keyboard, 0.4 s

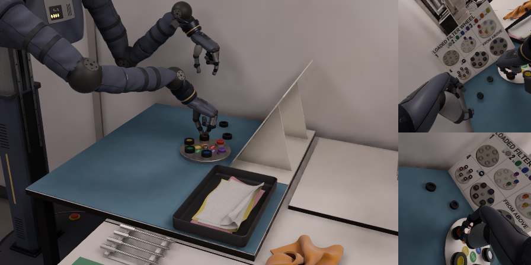R 31 623 1379, 0 100 0, 100 0 10, 0, tips 14 39 123, 19 54 126, 7 44 67, -10 41 59, -21 40 53. L 35 461 1556, 0 100 0, -92 0 38, 27, tips 15 -18 125, 15 -76 126, 6 -43 74, -10 -40 66, -22 -39 59. Base. Camera 670, 1 41 91, 100 -2 0

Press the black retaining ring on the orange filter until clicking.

R> a1 z32 thumb 0 -13 0 index -3 15 0 middle -1 0 4 ring 0 0 5 little 0 -1 4 L> x1
